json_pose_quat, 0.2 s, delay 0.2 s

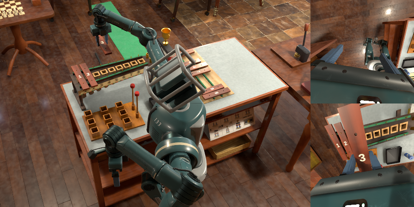R 407 -622 402, 0 0 -100, -93 -37 0, 39. L 293 297 458, 0 0 -100, 0 -100 0, 110. Base. Camera 211 1039 1577, -5 -70 -71, -100 5 2
{"right": {"position": [0.407, -0.622, 0.402], "rotation": [0.002, 0.829, -0.559, 0.000], "gripper": 0.039}, "left": {"position": [0.293, 0.297, 0.458], "rotation": [0.000, 1.000, -0.001, 0.000], "gripper": 0.110}, "base": [0.000, 0.000, 0.000]}

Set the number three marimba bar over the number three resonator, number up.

{"right": {"position": [0.406, -0.622, 0.403], "rotation": [0.001, 0.829, -0.559, 0.001], "gripper": 0.029}, "left": {"position": [0.292, 0.297, 0.459]}, "base": [0.036, 0.001, 0.030]}
